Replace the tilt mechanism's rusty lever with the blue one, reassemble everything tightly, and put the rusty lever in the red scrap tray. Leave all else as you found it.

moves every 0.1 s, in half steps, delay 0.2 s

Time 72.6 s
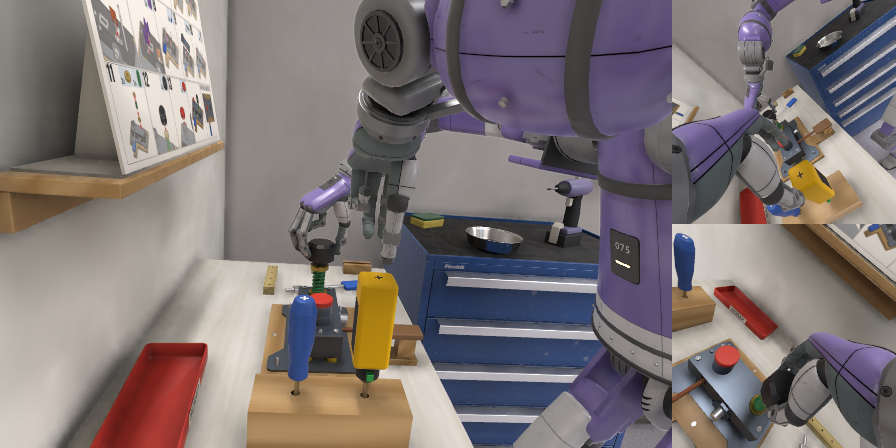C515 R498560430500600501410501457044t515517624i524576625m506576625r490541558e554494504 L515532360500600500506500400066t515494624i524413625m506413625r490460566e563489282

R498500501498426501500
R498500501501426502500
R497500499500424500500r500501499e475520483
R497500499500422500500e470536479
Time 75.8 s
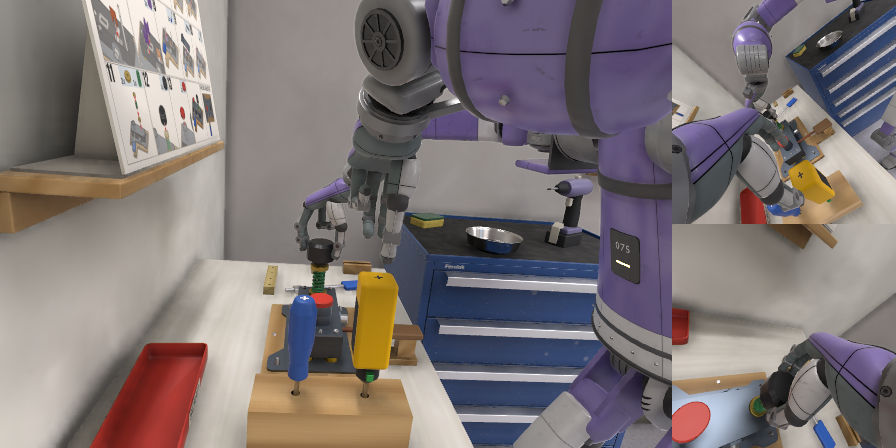C515 R498560430500600499425501566052t515513625i524580625m506580626r490540566e537501488 L515532360500600500506500400066t515494624i524413625m506413625r490460566e563489282

R501500502502516499500i500495500m500495500e489482483
R501500502502496499500t500505499i500499500m500498499
R500500500502466499500t501514498i499496499m500495498r500500498e510480520
R500500500500426500500t501521496i499492498m499492497r500500497
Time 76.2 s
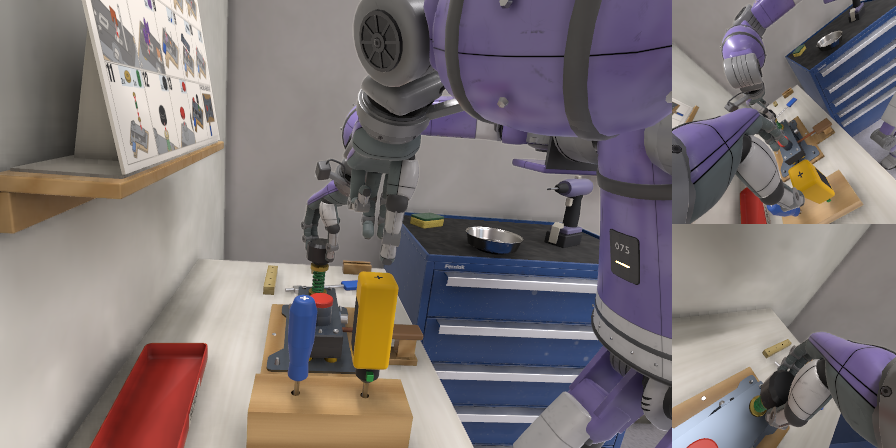C515 R497560430500600499449500586048t515513625i524576625m507577626r490540566e531498479 L515532360500600500506500400066t515494624i524413625m506413625r490460566e563489282

R500500500500396500500t500521496i499490498m499491497
R501498502500386500500t500522496i499489498m500489497r500500497
R500498500500388500500r500500497
R500498500500386500500
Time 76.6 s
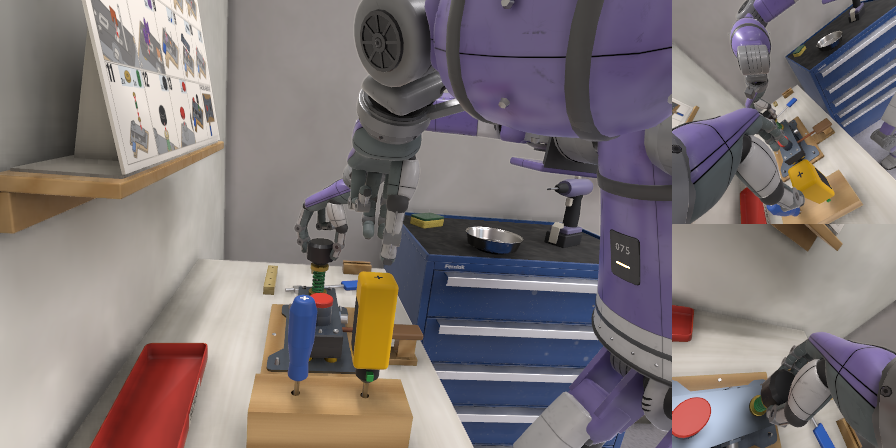C515 R498560430500600500411500545044t516516624i523575625m506576625r490540563e537495488 L515532360500600500506500400066t515494624i524413625m506413625r490460566e563489282

R498498501498410501500r500500497e564496551
R499498503497454502500
R498498501498488501500
R498498501t499521496r500501498
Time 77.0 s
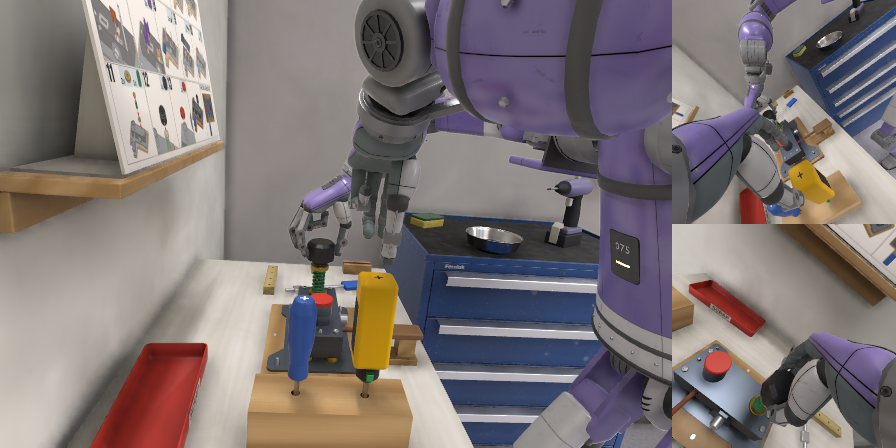C515 R498560430500600500402500478044t516516624i523575625m506576625r490540559e552495502 L515532360500600500506500400066t515494624i524413625m506413625r490460566e563489282

hold
R498498501500482500500
R500498500500448500500t498521496r500501499e521488515
R501498502499424498500
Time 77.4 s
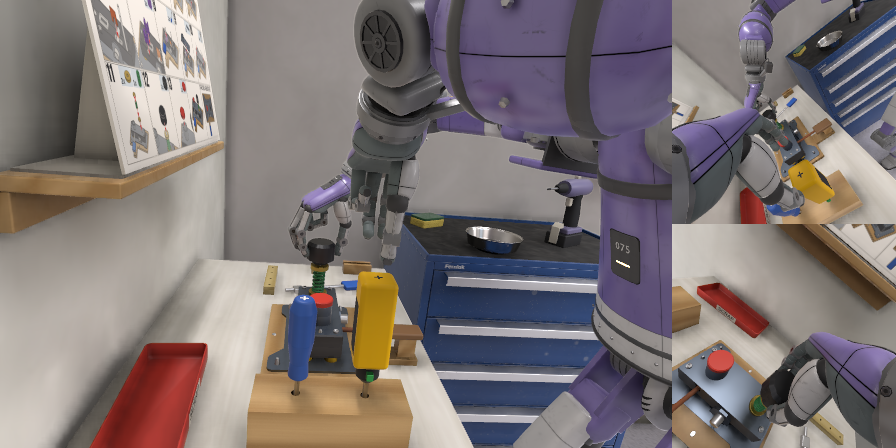C515 R498560430500600500403500475044t516516624i523575625m506576625r490541557e553495503 L515532360500600500506500400066t515494624i524413625m506413625r490460566e563489282

R499498503499420498500
R499498503500422500500
R499498503498426501500
R497498502498424501500
